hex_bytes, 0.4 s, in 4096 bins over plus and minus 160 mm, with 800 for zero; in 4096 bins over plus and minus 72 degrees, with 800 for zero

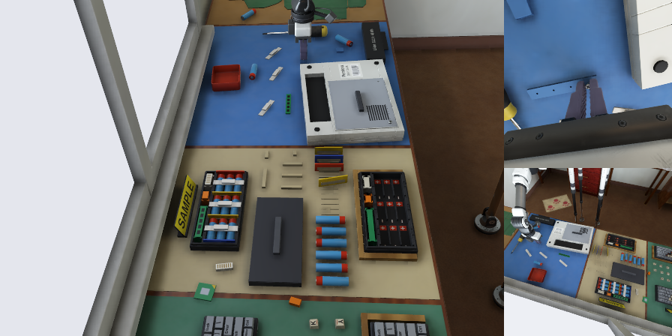R 92 893 1422, 0 100 0, -8 0 -100, 8. Base. Camera 1679, -5 69 72, 100 8 0

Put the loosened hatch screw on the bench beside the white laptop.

7FF80182F800800800FFF800800800
